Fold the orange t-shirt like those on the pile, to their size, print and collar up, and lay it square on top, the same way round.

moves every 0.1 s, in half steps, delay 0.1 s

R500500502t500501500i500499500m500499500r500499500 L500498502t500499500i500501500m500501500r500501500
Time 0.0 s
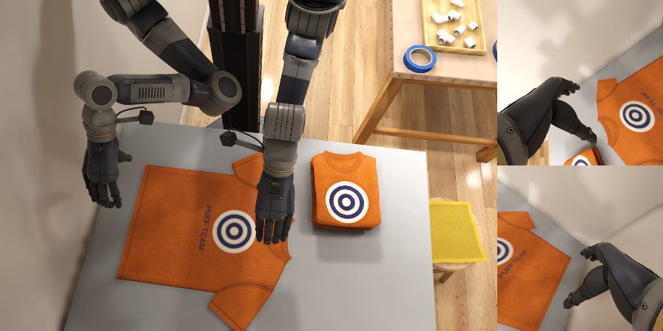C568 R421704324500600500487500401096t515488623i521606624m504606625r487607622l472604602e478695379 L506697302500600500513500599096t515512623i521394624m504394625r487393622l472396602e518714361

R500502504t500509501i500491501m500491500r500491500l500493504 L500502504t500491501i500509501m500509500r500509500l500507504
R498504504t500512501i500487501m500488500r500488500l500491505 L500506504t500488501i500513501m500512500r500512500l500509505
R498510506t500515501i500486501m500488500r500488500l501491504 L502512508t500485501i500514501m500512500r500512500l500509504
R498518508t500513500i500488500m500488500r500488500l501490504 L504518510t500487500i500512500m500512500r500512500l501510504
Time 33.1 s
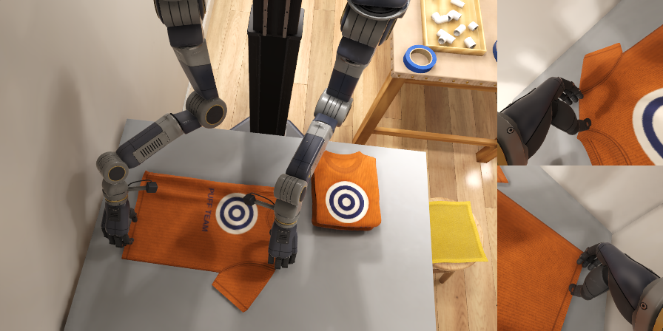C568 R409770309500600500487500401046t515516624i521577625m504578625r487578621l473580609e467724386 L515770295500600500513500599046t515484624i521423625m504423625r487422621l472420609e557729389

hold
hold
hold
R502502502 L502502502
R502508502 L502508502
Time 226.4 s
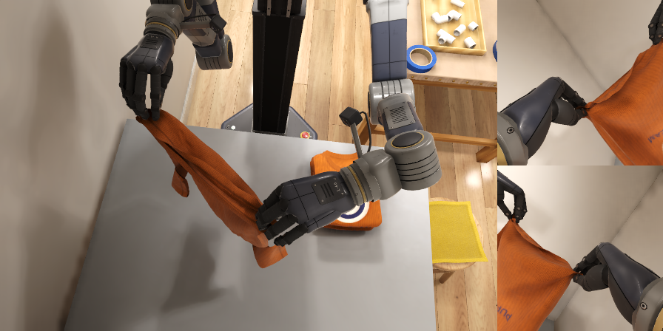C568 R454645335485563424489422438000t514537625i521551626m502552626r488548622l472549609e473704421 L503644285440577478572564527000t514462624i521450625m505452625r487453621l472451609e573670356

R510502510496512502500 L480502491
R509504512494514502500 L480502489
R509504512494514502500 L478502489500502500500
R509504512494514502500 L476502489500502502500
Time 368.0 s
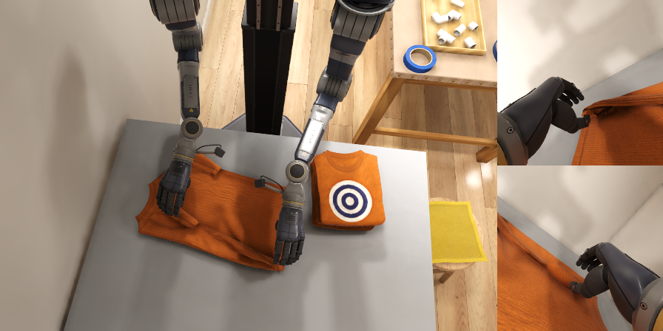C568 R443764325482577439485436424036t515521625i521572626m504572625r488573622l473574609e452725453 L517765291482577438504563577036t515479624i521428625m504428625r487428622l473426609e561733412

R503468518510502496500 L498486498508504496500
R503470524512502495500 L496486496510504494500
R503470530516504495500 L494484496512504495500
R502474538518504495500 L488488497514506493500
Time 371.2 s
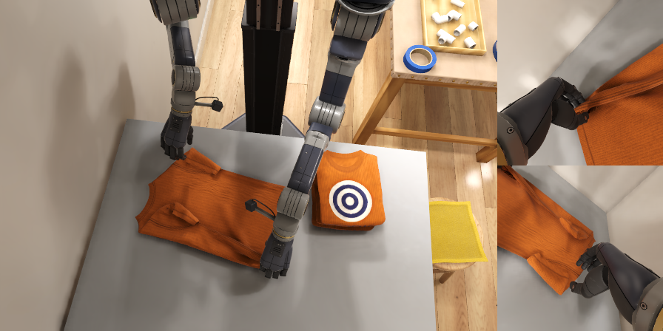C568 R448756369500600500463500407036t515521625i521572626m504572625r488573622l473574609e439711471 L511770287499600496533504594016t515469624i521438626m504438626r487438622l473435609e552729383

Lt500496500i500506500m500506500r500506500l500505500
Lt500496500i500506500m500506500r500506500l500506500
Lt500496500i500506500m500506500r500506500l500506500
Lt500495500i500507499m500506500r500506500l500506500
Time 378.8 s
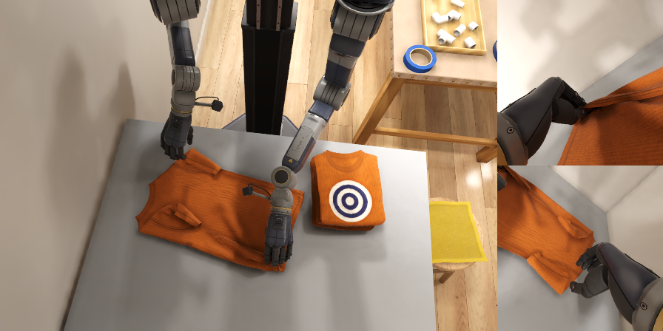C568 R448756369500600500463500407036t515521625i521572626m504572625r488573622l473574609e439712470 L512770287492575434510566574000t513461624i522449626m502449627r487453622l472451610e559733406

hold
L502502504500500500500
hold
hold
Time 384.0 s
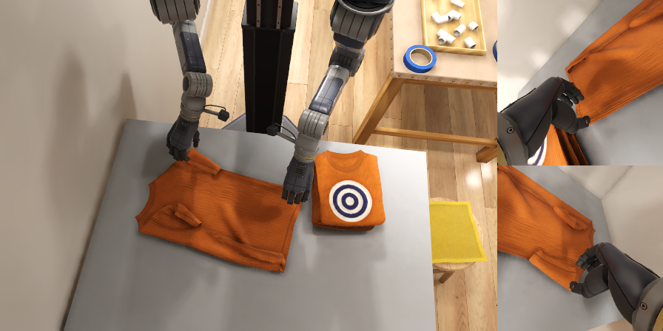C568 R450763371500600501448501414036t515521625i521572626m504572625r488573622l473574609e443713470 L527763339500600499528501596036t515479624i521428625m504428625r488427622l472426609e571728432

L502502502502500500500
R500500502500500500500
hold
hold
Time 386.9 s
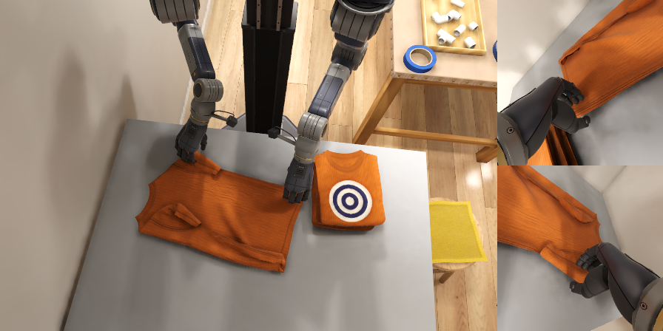C568 R455772373499600500444500417036t515521625i521572626m504572625r488573622l473574609e445714469 L528772342500600500527500596036t515479624i521428625m504428625r488427622l472426609e573726436

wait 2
L500500500
R500502500 L500504500
R500504500 L500506500
L502506500
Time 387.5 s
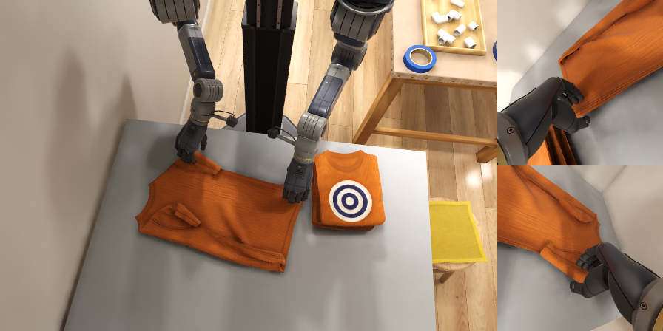C568 R455772372499600500444500417036t515521625i521572626m504572625r488573622l473574609e445714469 L528773342500600500527500596036t515479624i521428625m504428625r488427622l472426609e573726436

R500500502500502500500 L502506500
R500502502 L500508502
L500506502
R500502500 L500506502
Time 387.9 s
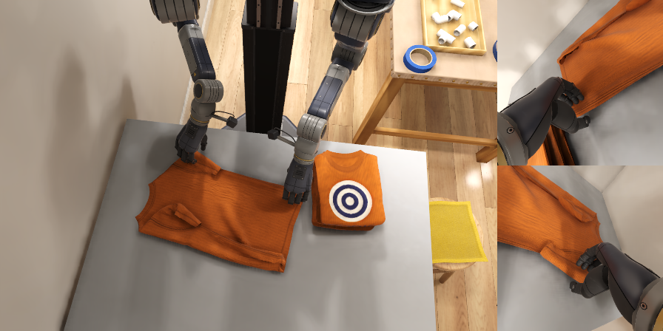C568 R455773373499600500443500418036t515521625i521572626m504572625r488573622l473574609e445714469 L528774342500600500527500596036t515479624i521428625m504428625r488427622l472426609e573726436

R500504500 L500508502
Lm500499501
R500502500 Li500500501
R500504500
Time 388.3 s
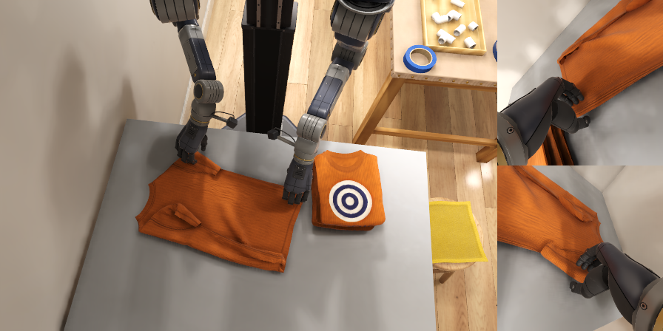C568 R455773373499600500443500418036t515521625i521572626m504572625r488573622l473574609e445714469 L528774342500600499527501596035t515479624i521428625m504429625r488427622l472426609e573726436

Ri501499499 Lm500498501
R500504502
Rm499501501 Li501499500
R502504500 Lm500498501
hold
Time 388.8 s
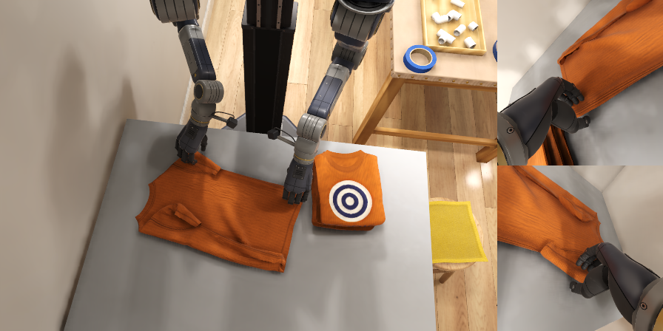C568 R454774372499600500443499418035t515521625i521572625m504572625r488573622l473574609e445714469 L528774342500600499527501596035t515479624i521429625m504429625r488427622l472426609e573726436

R500506502i500500501 L500506502i500499500m500497501
hold
R500504502 Li500499500
hold
Rt500506500i500495500m500495500r500495500l500495500 Lt500495500i500504500m500504500r500505500l500505500
Ri500494500
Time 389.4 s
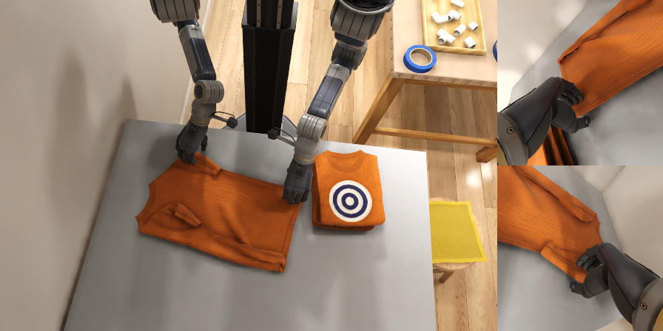C568 R455774372499600499443499418035t515521625i521571626m504571625r488573622l473574609e445714469 L528774342500600499527501596035t515479624i521428625m504429625r488428622l472426609e573726436

Rt500506500i500494500m500495500r500495500l500495500 Li500504500m500505500r500505500l500505500
Rt499505500i500494500m500495500r500495500l500495500 L502506504t500496500i500504500m500504500r500505500l500505500
Rt499505500i500494500m500495501r500495500l500495500 Lt500496500i500504500m500504500r500505500l500505500
Rt500505499i500493499m500495500r500495500l500495500 Li500504500m500504500r500505500l500505500
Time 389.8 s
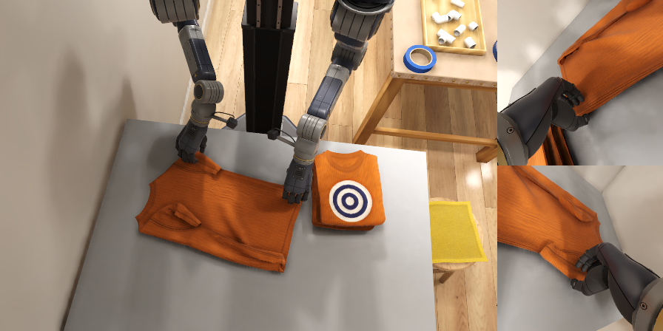C568 R454774372499600499443499418021t515529625i521565626m504565625r488565622l472567609e445714469 L528774342500600499527501596024t515473624i521433625m504434625r488435622l472433609e573726436

Rt500505500i500493500m500495500r500495500l500495500 Lt500496500i500505500m500504500r500505500l500505500
Rt500505500i500494500m500495500r500495500l500494500 Lt500496500m500504500r500505500l500505500
Ri500494500m500495500r500495500l500494500 Lt500496500i500505500m500504500r500505500l500505500
Rt500506499i500492499m500495500r500495500l500494500 L502508504t500496500i500505500m500504500r500505500l501505500
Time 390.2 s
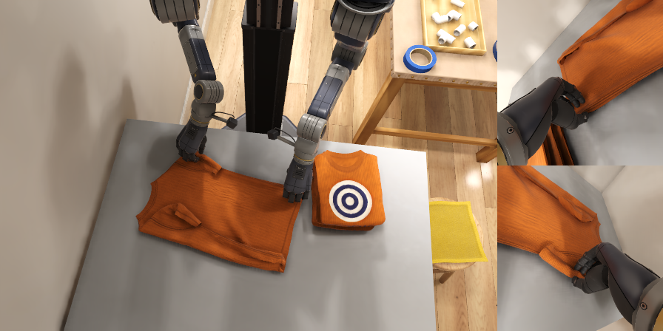C568 R454774372499600499443499418009t515534625i521558626m504559625r488559622l472560609e445714469 L528774342500600499527501596015t515468624i521437625m504439625r488441622l472439609e573726436

Rt500506500i500493499m500495500r500495500l500494500 Lt500496500i500505500m500504500r500505500l501505500
Ri500493499m500495500r500495500l500494500 Lt500496500i500505500m500504500r500505500l500505500
R502504502t500506500i500493499m500495500r500495500l501494500 Lt500496500i500505500m500504500r500506500l500505500
Rt500509499i500498499m500494500r500495500 Lt499496500i500506500m500505500r500506500l500505500
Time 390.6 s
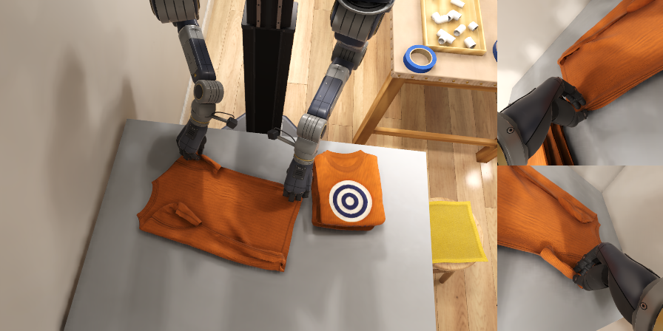C568 R454773372499600500443499418001t515537626i521553626m504553626r488553622l472553610e445714469 L528774342499600499527501596006t516464624i521442626m504443625r487447622l472446609e573726436

Rt500505499m500494500r500495500 Lt499495500i500506500m500505500r500505500l500505500
Rt501514495i499492497m501497498 Lt500495500i500507499m500505500
Rt504532486i498483493m501492495l500499500 Lt500494500i500503499m500505500
R500506504t506547474i497476487m502488492 Lt500493500m500506500
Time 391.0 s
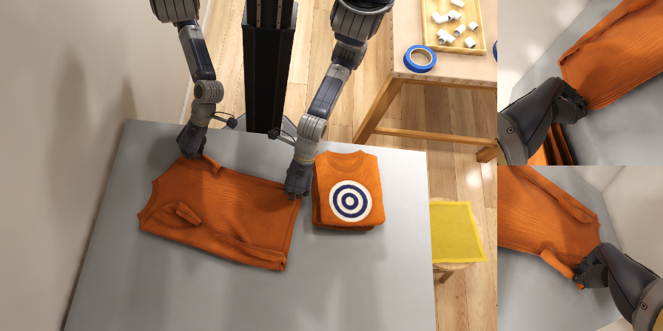C568 R455773372499600500443499418000t514536626i521550626m504551626r488548622l473549610e445714469 L528774342499600499527501596000t515461625i521446626m504448626r487453622l472451609e573726436

Rt507551470i497473486m501487493 L502508504t501489496i499508497m500503498
R500506502i497472485 Lt503472486i498518493m501508495
Lt506455475i497528487m501514492
Lt507451471i497530485m501515492
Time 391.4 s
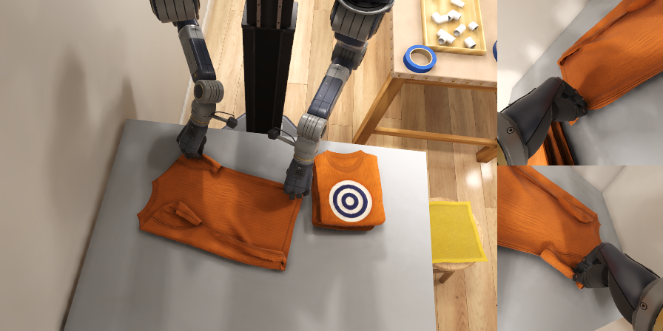C568 R455774372499600500443499418000t516539626i522552626m506549625r488547622l473549610e445714469 L528774342500600499527501596000t514460625i520447626m504449625r487453622l472451609e573726436

Rt506548470
hold
hold
hold
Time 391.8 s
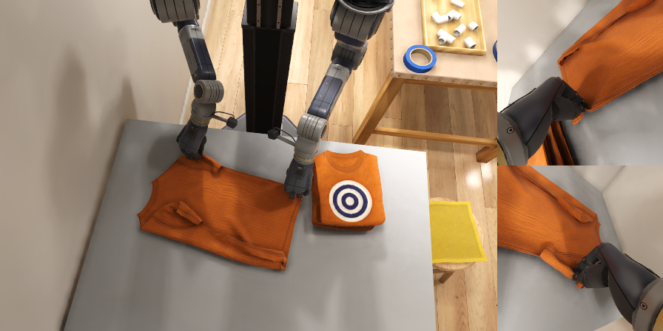C568 R455773373499600500443500418000t516539626i522552626m507550625r488547622l473549610e445714469 L528774342500600499527501596000t513452624i522449626m504451625r487453622l472451609e573726436

Lt508459474
hold
R500504500
hold
R500506500
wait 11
R500502500 L500506500
R500500500 L500504500
R500494498 L500500500502500500500
R498486494 L500496498
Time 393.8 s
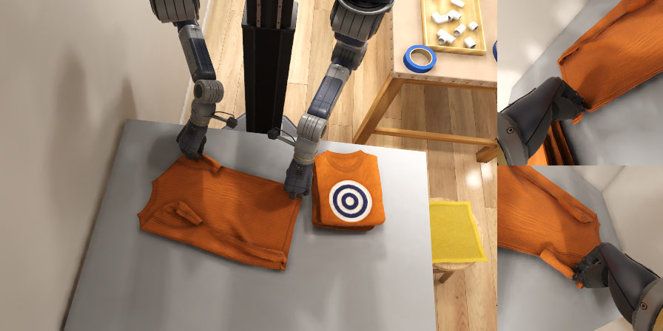C568 R454773372499600500443500418000t516539626i522552626m507550625r488547622l473549610e445714469 L528774342500600500527500596000t513452624i522449626m504451625r487453622l472451609e573726436

R498480490502500498500 L498492496502500498500
R496474490504500498500 L498488494504500498500
R497472488506500498500 L498486492506500498500
R495470484508500498500 L496484490508500498500
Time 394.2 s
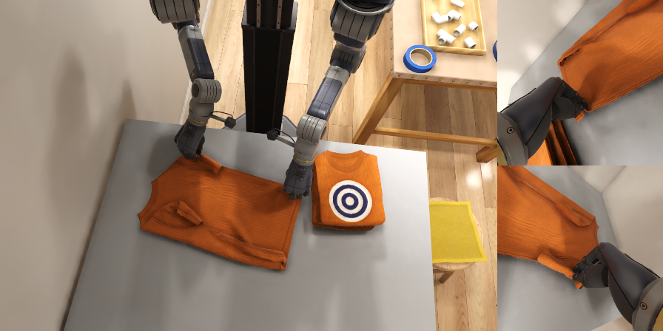C568 R454768370501600503443503418000t516539626i522552626m507550625r488547622l473549610e446717466 L528771341501600503527497596000t513450623i523449626m504450625r487453622l472451609e571727433

R493468480510500498500 L497484486510500498500
R493468474512500497500 L497482484512500497500
R493468470516500495500 L495482482516500495500
R491470468520500495500 L495484480518500495500
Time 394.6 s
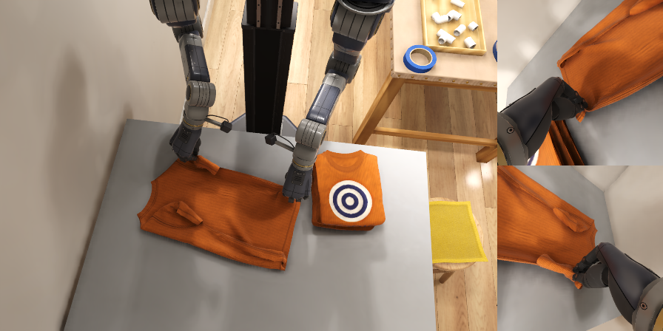C568 R452760365503599513443512419000t516539626i522552626m507550625r488547622l473549610e450724455 L527768338504599513527486595000t513450623i523449626m504450626r487453622l472451609e567731423

R490474464522500495500 L495486478520500493500
R490478464520498495500 L493488478520500493500
R493486478512500497500 L495492488514500497500
R498496496504500498500
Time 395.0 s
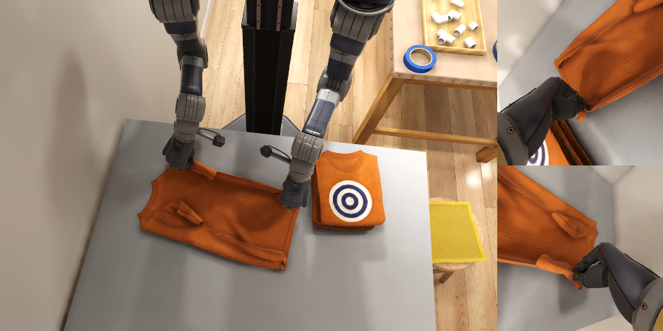C568 R450756358507596527444526421000t516539626i522552626m507550625r488547622l473549610e453731436 L526765333508596527526472592000t513450623i523449626m504450626r487453622l472451609e560733411

L502498504
hold
hold
hold
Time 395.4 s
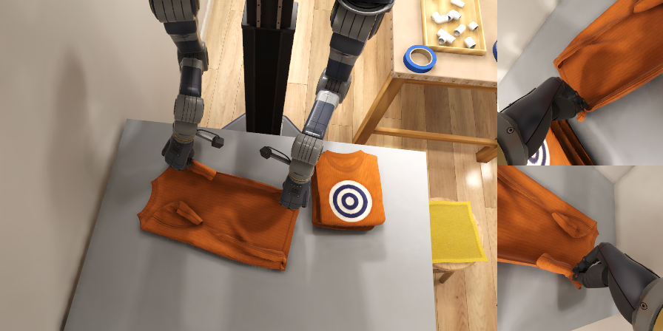C568 R450756358507596527444526421000t516539626i522552626m507550625r488547622l473549610e453731437 L526765334508596527526472592000t513450623i523449626m504450626r487453622l472451609e560733411

R500500498 L500502500
hold
L500500502
hold
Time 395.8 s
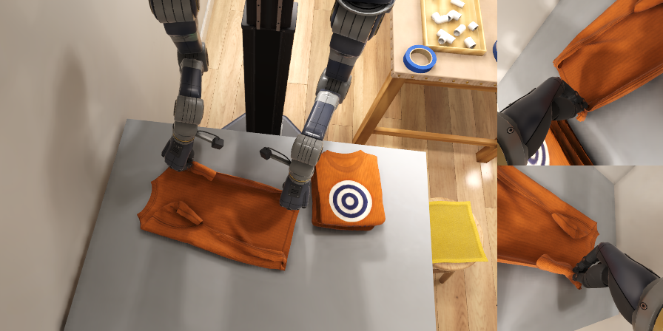C568 R450756358507596527444526421000t516539626i522552626m507550625r488547622l473549610e453731436 L526765334508596527526472592000t513450623i523449626m504450626r487453622l472451609e560733411

hold
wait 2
R495496482510500496500 L498498490510500496500
R490494462522500493500 L495496478520500493500
R486496451526500493500 L491496470524498493500
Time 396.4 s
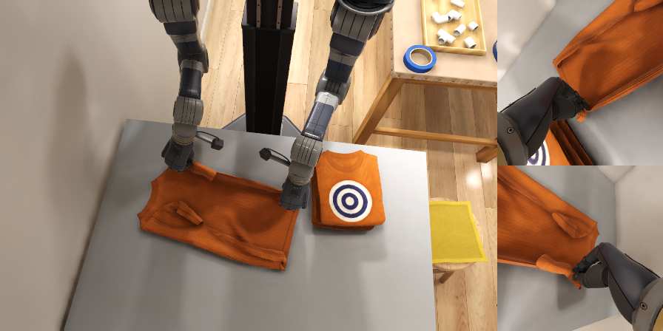C568 R450755356509594532445531423000t516539626i522552626m507550625r488547622l473549610e454733426 L526765332509594532525467591000t513450623i523449626m504450626r487453622l472451609e557733404

R488502453524500493500 L491498472524498493500
R490508460522500495500 L493500476522500493500
R490512466520500495500 L495502480520500495500
R489516467516500495500 L495506482518500497500
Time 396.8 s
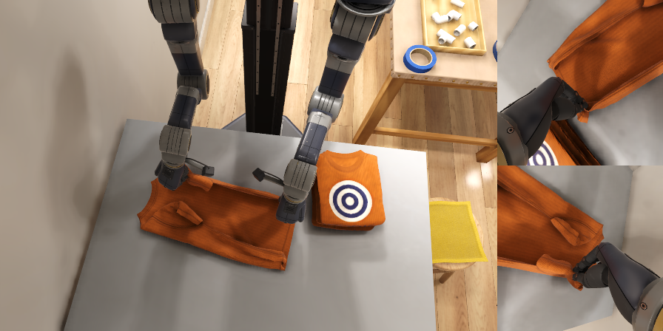C568 R447756346513586549447548430000t516539625i522552626m507550625r488547622l473549610e455732407 L524765326514586549523449583000t513449623i523449626m504450626r487453622l472451609e551731389

R491520468514500497500 L495508482514500497500
R493524472510500496500 L495510484510500496500
R493526476508500498500 L495510486508500496500
R493526482 L496510490
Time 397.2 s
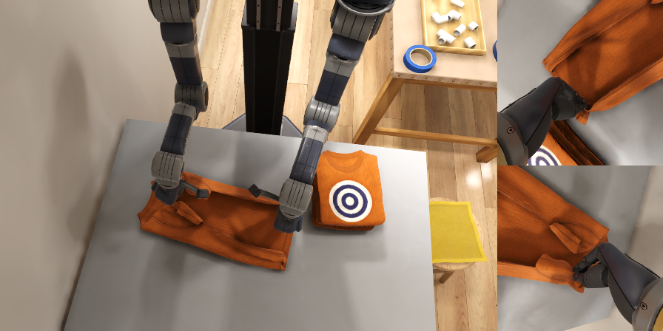C568 R445761339516580558449557436000t516539625i522552626m507550625r488547622l473549610e454730399 L523767323516580558521440577000t513449623i523449626m504450626r487453622l472451609e548728382

R495524486502500500500 L498510492502500500500
R497522488 L498510494
R498520490 L498508496
R500518494 L500506498
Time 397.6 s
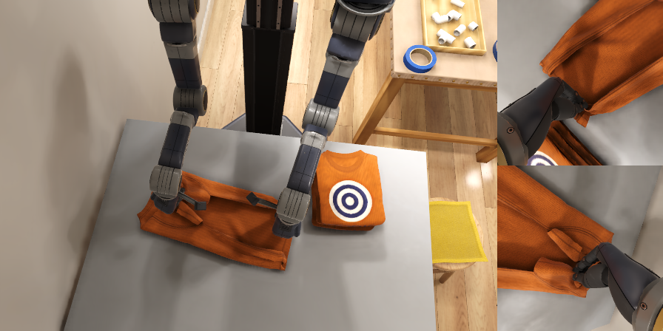C568 R444767335516578560449559437000t516539625i522552626m507550625r488547622l473549610e454730397 L522769321516579560521438576000t513449623i523450626m504450626r487453622l472451609e547728380

R500514496 L500504498
R500508498 L500502500
R500504500 L500502500
hold
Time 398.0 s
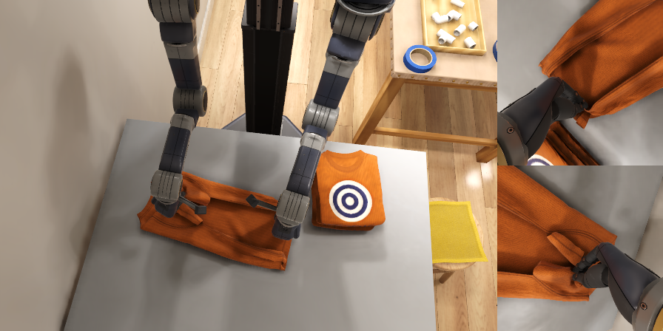C568 R444769334516579560449558437000t516539625i522552626m507550625r488547622l473549610e454730396 L522770320516579559521438576000t513449623i523450626m504450626r487453622l472451609e547728380

hold
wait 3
R502498504 L502496504
hold
hold
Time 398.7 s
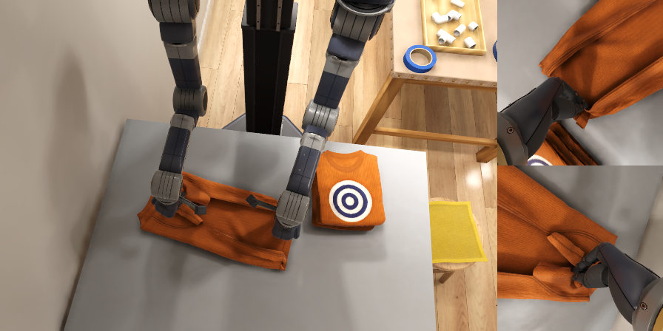C568 R444770335516579560449558437000t516539625i522552626m507550625r488547622l473549610e454730397 L522770320516579559521438576000t513449623i523450626m504450626r487453622l472451609e547728380

R500498502
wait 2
R500498500 L500498500
R500496498 L498498498502500498500
R498494494500500498500 L498496494504500498500
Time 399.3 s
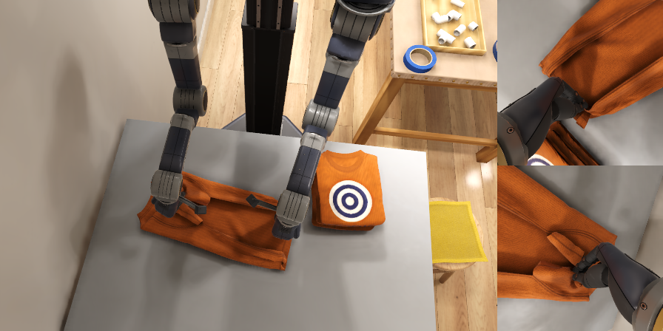C568 R444769334516579559449558437000t516539625i522552626m507550625r488547622l473549610e454730396 L522770320517578560521438576000t513449623i523450626m504450626r487453622l472451609e547727379

R496492492 L498496492504500498500
R496490490502500500500 L498496490506500498500
R497490488 L497496488506500498500
R497494486502500500500 L497498486506500498500
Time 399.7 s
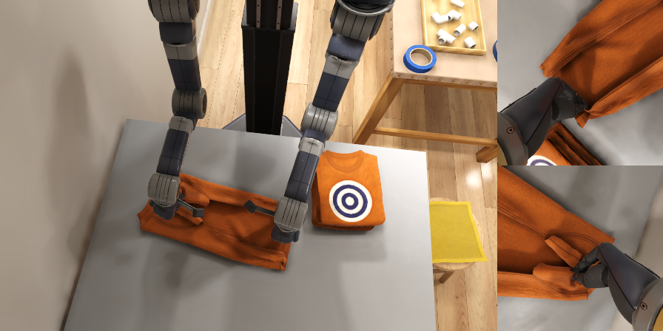C568 R443767332517578560449559438000t516539625i522552626m507550625r488547622l473549610e454728393 L521769317518575563520434573000t513449623i523450626m504450626r487453622l472451609e545725375

R497496486 L499500486506500498500
R497498486 L499500484506500498500
R495498484502500500500 L497500486506500498500
R495500486 L497502488506500498500
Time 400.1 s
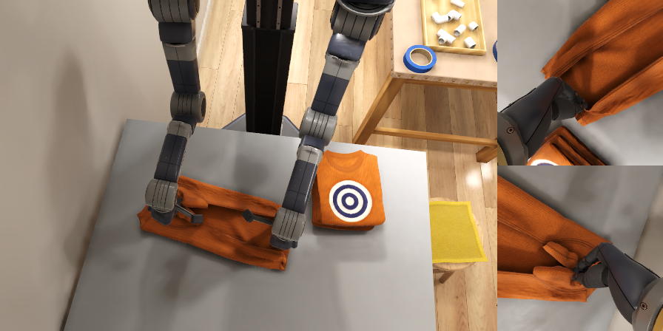C568 R442767328517577562449560439000t516539625i522552626m507550625r488547622l473549610e453727389 L521769314519572567519430569000t513449623i523450626m504450626r487453622l472451609e544722369

R497498488 L498502490504500498500
R498498494500500498500 L500502494
R500498498 L500502498502500500500
R500500500
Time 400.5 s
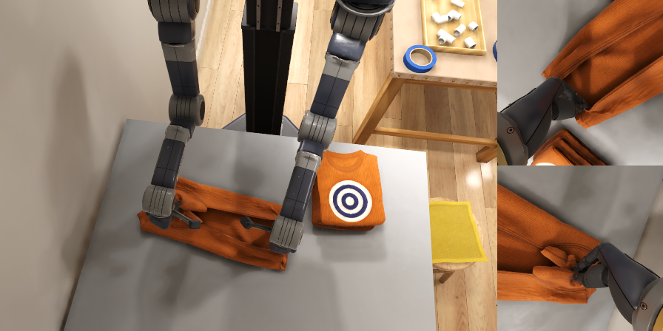C568 R441767326518576562450561439000t516539625i522552626m507550625r488547622l473549610e453726386 L520770312519569569518428567000t513449623i523450626m504450626r487453622l472451609e543719366

hold
hold
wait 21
R500498500 L500498500
R500498498 L500498498
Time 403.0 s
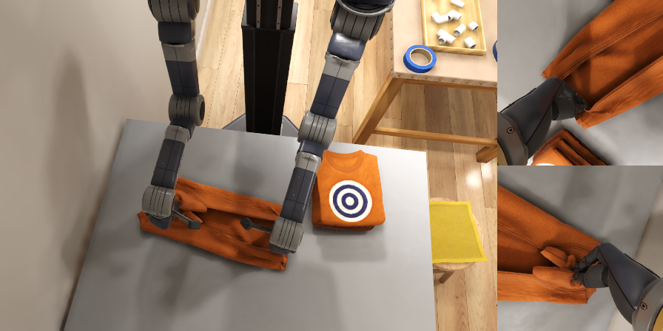C568 R441767326518577562450561439000t516539625i522552626m507550625r488547622l473549610e453725386 L520770312519569569518428567000t513449623i523450626m504450626r487453622l472451609e543719366

R500500496 L498500496
R500502496 L498500496
R500500498 L500500496
R498500500 L500500498
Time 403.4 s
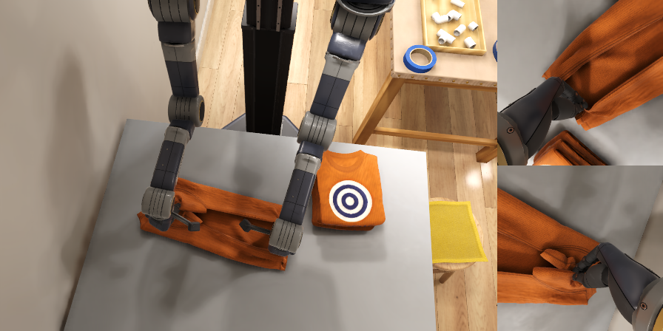C568 R441768324518576562450561439000t516539625i522552626m507550625r488547622l473549610e453725385 L520770310519569570518428567000t513449623i523450626m504450626r487453622l472451609e542718364

R500500500
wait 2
R500498502
hold
Rt506547471i496471485 Lt508463475i495526486l500499500
R500496500t503534482i497482492m498495496r499506501l499505501 L500496500t506477486i497516492m500506495r499494501l498494501
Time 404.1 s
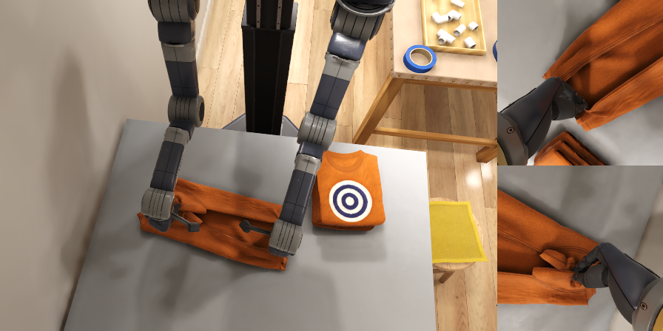C568 R441768324518577562450561439000t516539625i522552626m507550625r488547622l473549610e453725385 L520770310519569569518428567000t513449623i523450626m504450626r487453622l472451609e542718364

R500494500t500505496i499503499m498510500r499514501l498514501 L500494498t503506499i499497499m500487502r499482502l498484501
R500494500t499484499i499518500m499520501r499523500l500525500 L500494498t502527502i500480500m500482501r500480500l500478500
R500494498t500478500i499520499m499517500r501517500 L500494498t504529503i500477500m501482500r500482499
R500494498t500477500i498519498m499515499r501509499l501511499 L500494498t506535503i499476500m501488499r501489498l501490499
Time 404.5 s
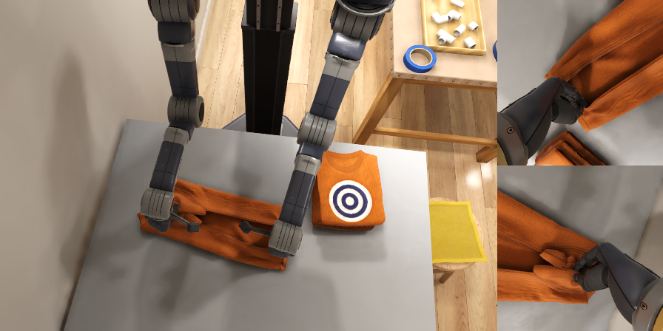C568 R441767324518577562450561439022t515529624i522566626m505567626r487568622l472571610e453725384 L519769309519569569518428567020t514468624i522434626m504433626r487433622l471430610e542718363

R500494500t500490500i499507499m499507500r500506499l501505499 L500494498t501514500i499491499l501494499
R500494500t500498500 L500494500t500503500i500499500r501497500
R500492500r500503500 L500494500t499497500l501498500
R500494500t500502500m500499500 L500494498i500502500
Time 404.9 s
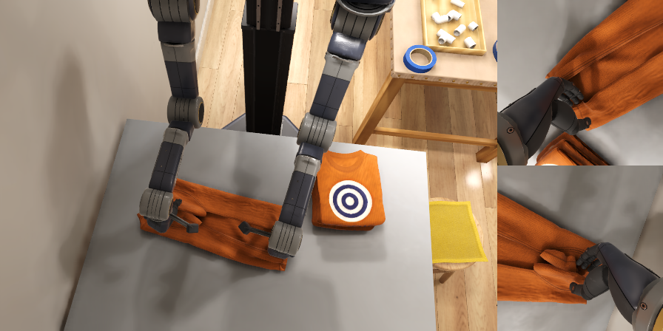C568 R441765323518576562450561439039t515519624i521574625m504574626r487573621l473576609e452724384 L519768309519569569518428567039t515481624i521426625m504427626r488427622l472425609e542717363

R500494500i500499500 L500494498i500501500
R500494500 L500494498
R500494498 L500494498
R500494498 L500494500
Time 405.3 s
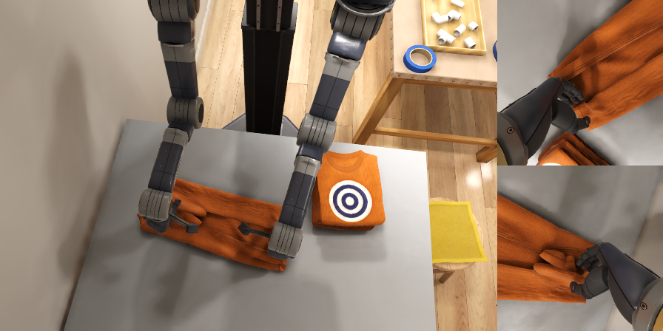C568 R440765322518577562450561439037t515521624i521573625m504573626r488573622l473576609e452724383 L519767308519569569518428567038t515480624i521427625m504427626r488426622l472425609e541716362

R500494500 L500494500
R500494500 L500492498
R500494500 L500494498
R500496500 L500496500
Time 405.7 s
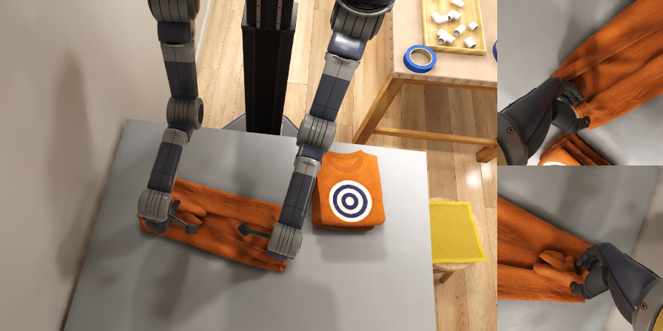C568 R440763322518577562450561439037t515521624i521573625m504573626r488573622l473576609e452723382 L519766307519569569518428567038t515480624i521427625m504427626r488426622l472425609e541716361

hold
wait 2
R502496502t500496500i500504500m500504500r500504500l500504500 L500496502t500504500i500496500m500496499r500496500l500496500
R502496502498500502500 L500494502498502500500
R500494502498502502500 L500488502496504502500m500496500
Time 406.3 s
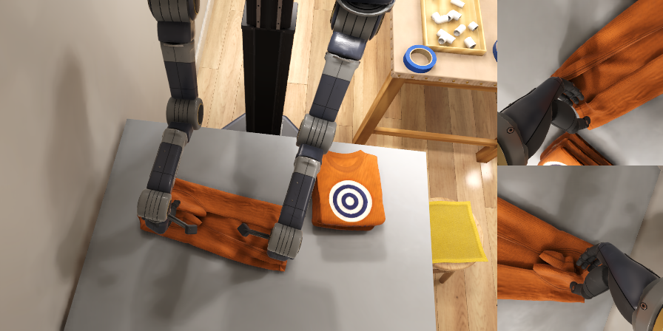C568 R440763322518577562450561439041t515519624i521575625m504575626r488575622l473578609e452723382 L519765307519569569518428567041t515481624i521425625m504425625r488424622l472423609e541716361

R500492504496504502500 L500484502496506504500
R500488504494504504500 L498480502496506504500
R502486504494504504500 L496476502494508506500
R502484504494504504500 L492472500492510506500
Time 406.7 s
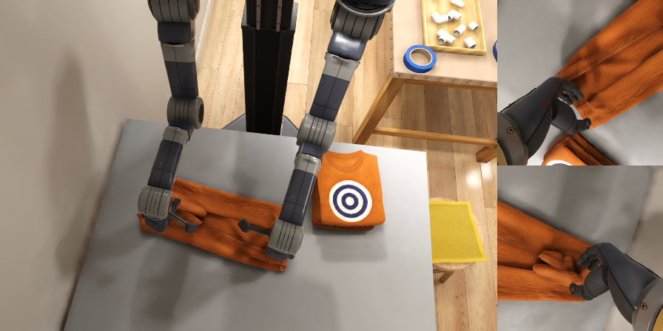C568 R440761322517579559447558438045t515517624i521577625m504577626r488577622l473580609e453724384 L518762307521572566523431569046t515483624i521423625m504423625r488423622l472421609e541717362

R500484506492506504500 L490470498492510506500
R500482506490506504500 L488472497492510508500
R502480506490506506500 L484476497490512510500
R502480508490506506500 L476478495490512510500
